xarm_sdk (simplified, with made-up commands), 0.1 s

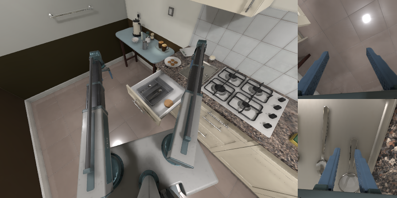R 697 -689 187, -6 -3 -100, 88 47 -7, 30. L 793 169 187, 0 0 -100, 0 100 0, 80. Camera 30 -21 874, 52 -15 -84, -28 -96 0
right.set_servo_cartesian([696.5, -688.8, 187.0, -176.1, 0.0, 117.8])
right.set_gripper_position(321)
left.set_servo_cartesian([793.5, 169.1, 186.9, 179.9, -0.1, 180.0])
left.set_gripper_position(850)

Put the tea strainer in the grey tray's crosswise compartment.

right.set_servo_cartesian([709.6, -701.5, 186.5, -176.0, -0.1, 118.3])
left.set_servo_cartesian([793.5, 169.1, 186.7, 179.9, -0.1, 180.0])
